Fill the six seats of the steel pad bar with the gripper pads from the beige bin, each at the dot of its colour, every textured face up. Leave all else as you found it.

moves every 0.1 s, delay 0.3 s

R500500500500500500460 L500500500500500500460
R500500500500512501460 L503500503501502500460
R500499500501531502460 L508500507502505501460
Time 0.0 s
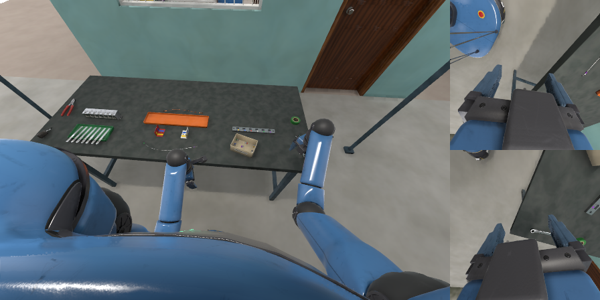C557 R595675356502600507451495587094e573641279 L463689335507599511477491597094e454653252

R500499500501542503500 L514500512502510501460
R500500500501545503460 L519500518503514502460
R500500500501546503460 L522500521505516502462
R500500500500545503465 L523500522505517502500
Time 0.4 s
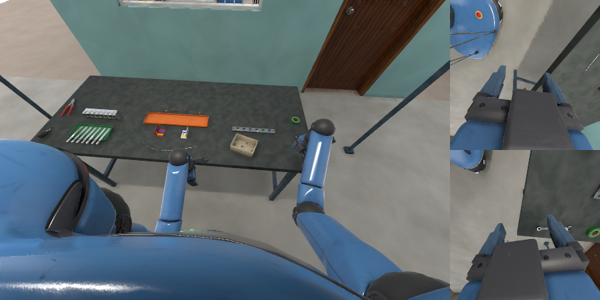C557 R595674356502600507480494598082e573641279 L466690337507599512482489598071e454653253

R500500500500545503500 L523500522505517503500
R500500500501546503500 L523500522505517503500
R500500499501546503500 L523500521505516503500
R500499499501545503500 L523500521505516503500
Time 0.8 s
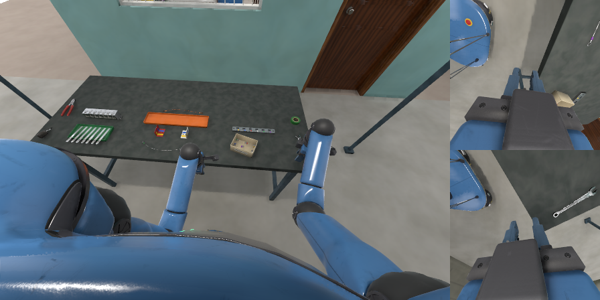C557 R595675356502600506548494587026e573641279 L476690347507598517508482598026e455653260

R501500503502535502500 L523500522505517503500
R503501509504520501500 L523500522505516504500
R506502517506513500500 L523500522505516504500
R509503523508513499500 L523500521505516504500
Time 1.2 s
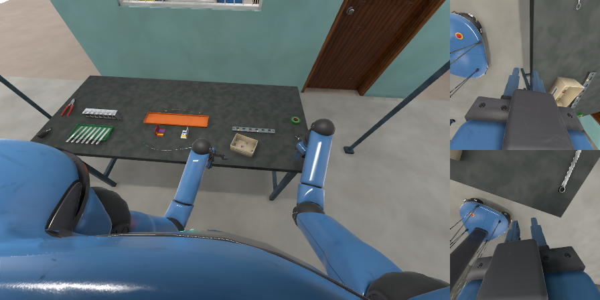C557 R596675356502600507593496537026e573641279 L486690356506597523533477591026e457653269

R510503525510515499500 L523500521505516504500
R510503526511516500500 L524500522505516505500
R510503526511515500500 L523500522504516505500
R511503526511515501500 L523499521504516505500
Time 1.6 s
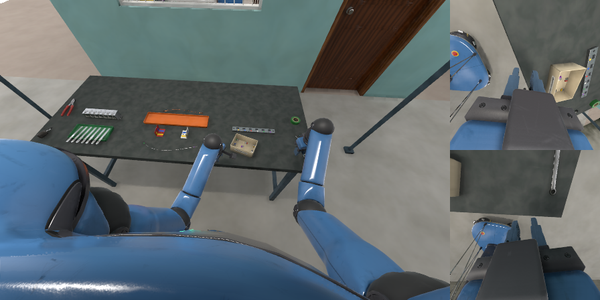C557 R598676364505599516599493514026e573640281 L496690366506596528557473578026e461652277

R510503527512515502500 L523499521505516505500
R510502527512515502500 L523500521505516505500
R509502523510513502500 L523500522505516506500
R507502517508509502500 L523500522505516506500
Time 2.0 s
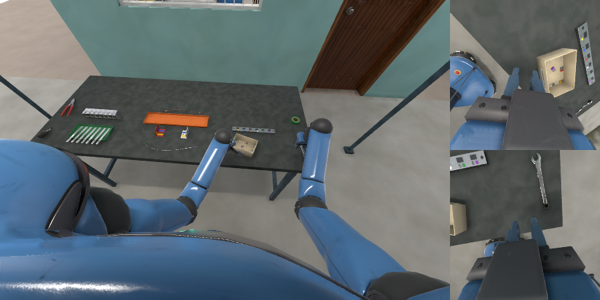C557 R603678376509595530599494489026e574638283 L507690376506594533576474560026e467649285

R504501510505505501500 L523500521505515506500
R501499503502502500500 L523500521505515507500
R499499500 L523500521505516507500
L523499521505516507500
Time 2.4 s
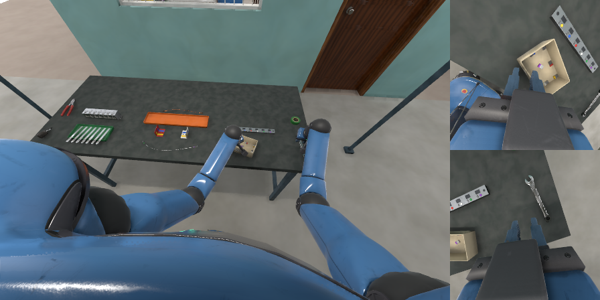C557 R607679385512590541596500471026e575636285 L517691386506592538590479537026e473645293

R500500500 L519499518504513506500
L514500513503509504500
L508500507502505502500
hold
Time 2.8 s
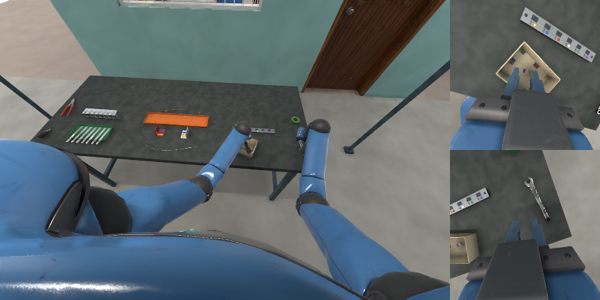C557 R607679386513590542595500470026e575636286 L528691396506590544598488513026e481640302

L500499500500501500500
hold
hold
hold
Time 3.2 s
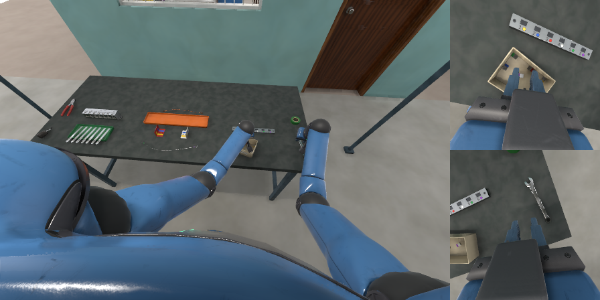C557 R607679386513590542595500470026e575636285 L530691398506589545599490506026e483637305

hold
Re500504500 Le500504500
Re500507500 L500499499e500507500
R500498500e500508501 Le500509500
R500498500e500509501 Le501509501
Re500510501 Le501511501
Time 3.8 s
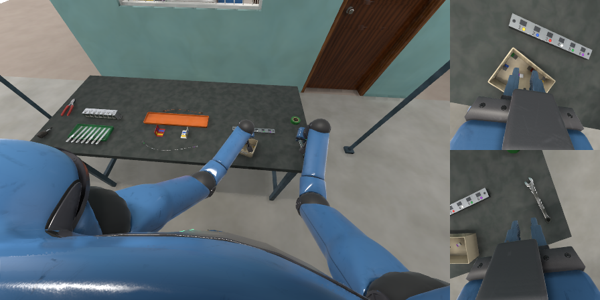C557 R607678386513590542595500470026e575636286 L531690399506589545599490506026e483637305

Re501512502 Le501512501
Re501513502 Le501513501
Re501514503 L500499500e501514502
Re501515504 Le502515502
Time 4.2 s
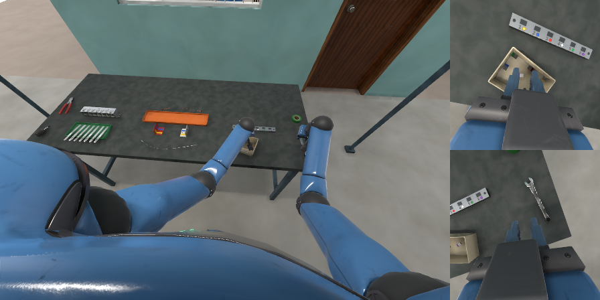C557 R607673386513590542595500470026e576636286 L531686398506589545599490506026e484637305

Re501515504 Le502516503
Re501515505 Le502516503
Re502515505 Le502516503
R500499500e502515505 L500499500e502516504
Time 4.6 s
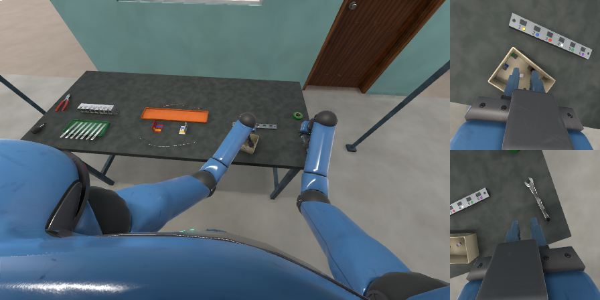C557 R607666386513590542595500470026e576635287 L531679398506589545599490506026e484636305

Re502515505 Le503516504
Re502515506 Le503516504
Re502515506 Le503516504
Re502515506 Le503515505
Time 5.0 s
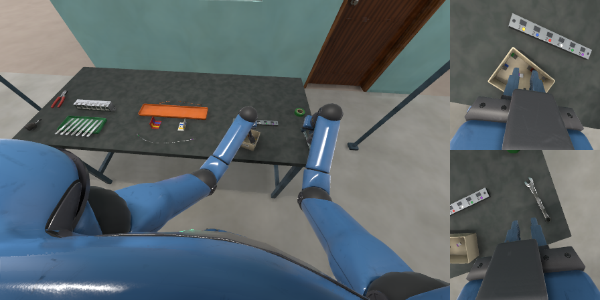C557 R607657386513590542596500470026e577634290 L531669398506589545599490506026e485636307

Re502514506 Le503515505
Re502514506 Le503515505
Re502514507 Le504515505
R500500500e502514507 Le504515506
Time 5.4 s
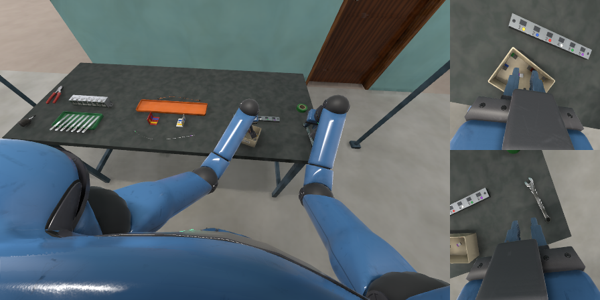C557 R607649386513590542595500470026e577631292 L531661398506589545599490506026e486634308

Re502513507 Le504514506
Re502513507 L500500500e504514506
Re502512507 Le504514506
Re502512507 L500500500e504513506
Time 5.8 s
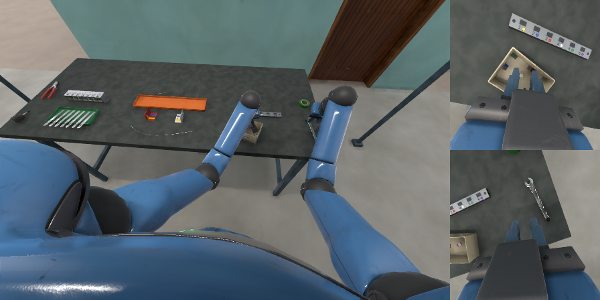C557 R607640386513590542595500470026e578628295 L531652398506589545599490506026e487632310

Re502511507 Le504512506
Re502510506 Le504511506
R500500500e502508505 Le503509505
Re501507504 Le503507504
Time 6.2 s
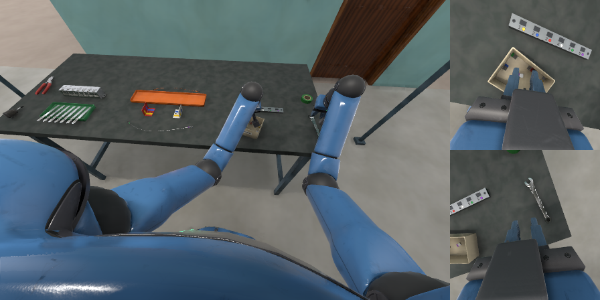C557 R607630386513590542595500470026e580624300 L531642398506589545599490506026e489629314

Re501506503 L500500500e502506503
Le502505502
hold
Re500503501 Le501502501
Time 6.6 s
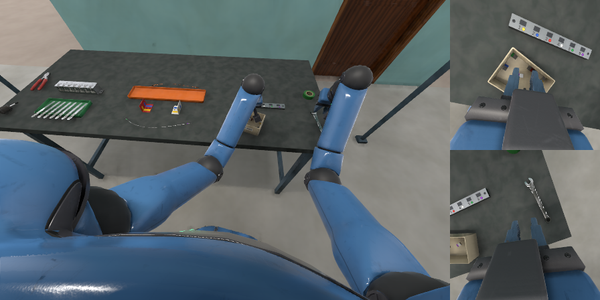C557 R607624386513590542595500470026e580621301 L531636399506589545599490506026e490626315

hold
hold
hold
hold
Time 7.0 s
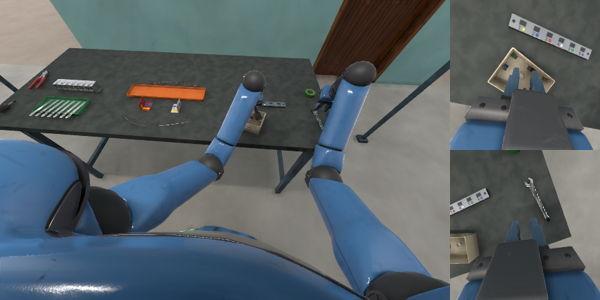C557 R607622386513590542595500470026e581620302 L531634399506589545599490506026e491625316

L500506500501499501500
L500512500503499502500
L500520500505499504500
L499525500506499505500
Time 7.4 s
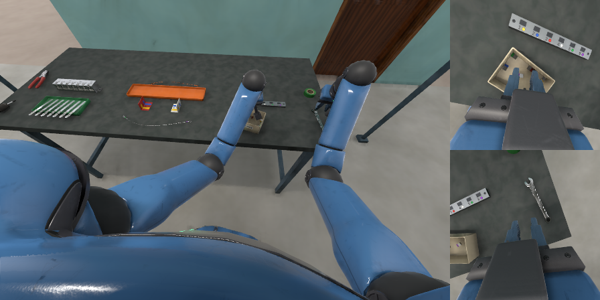C557 R607621386513590542595500470026e581619303 L531634399506589545599491506026e491625316

L499526500506499506500
L500524500506499505500
L500518499
L500510500502500501500
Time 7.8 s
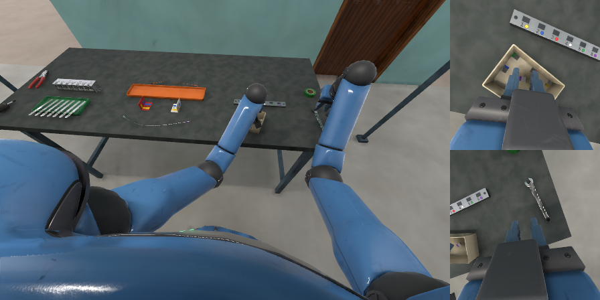C557 R607621386513590542595500470026e581619303 L530644399499586552600496507026e490630311

L500504500
L500501499500500500500
hold
L500500500500500500487
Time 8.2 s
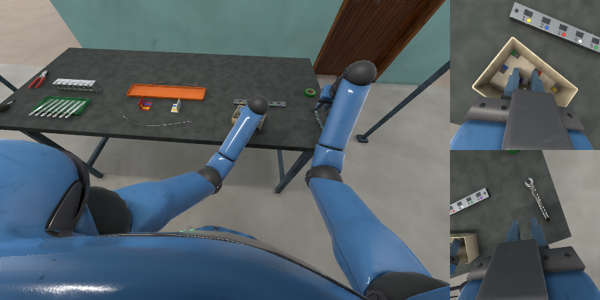C557 R607621386513590542595500470026e581619303 L531650399496583556600500508026e489633307

hold
hold
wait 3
L500499500500500500493
hold
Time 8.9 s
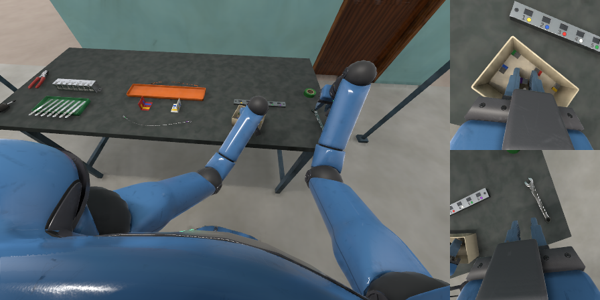C557 R607621386513590542595500470026e581619303 L531651399496583556600500508018e489633307

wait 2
R495500500501501504500 L500495499499504500500
R490499501502501508500 L500490500499508500500
R486498501503501512500 L499484500499513499500
R482498501504501516500 L499479500498517498500
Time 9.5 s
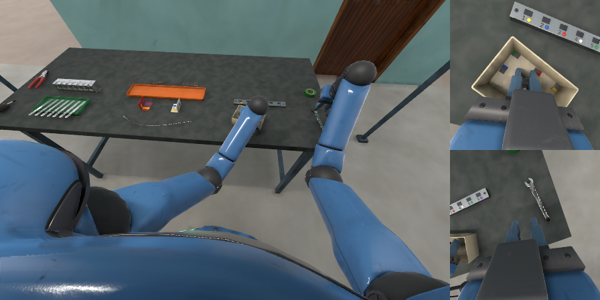C557 R606621386512590542595501470026e581619303 L531650399496583556600500507017e489633307

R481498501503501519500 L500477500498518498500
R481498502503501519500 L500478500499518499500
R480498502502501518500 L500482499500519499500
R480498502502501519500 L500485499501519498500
